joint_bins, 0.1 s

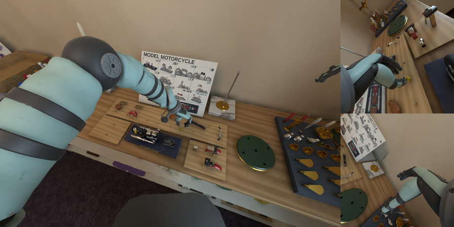R joints -18 90 56 114 123 -101 52, 376 -457 1148, 0 1 -100, 100 0 0, 81, tips 13 -10 103, 18 89 104, 3 90 105. L joints 119 6 -145 74 34 30 69, 481 -79 845, 0 8 -100, -1 100 8, 22, tips 13 -22 104, 20 -57 105, 5 -57 105. Torso joints 244. Base. Head -2 44. Camera 138 -6 1364, 63 -2 -78, -3 -100 0

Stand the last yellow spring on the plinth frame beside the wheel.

128 127 128 128 127 128 128 255 128 128 128 128 128 128 128 128 128 123 129 131 126 122 125 131 72 128 128 128 128 128 128 128 128 128 129 128 128 128 128 128
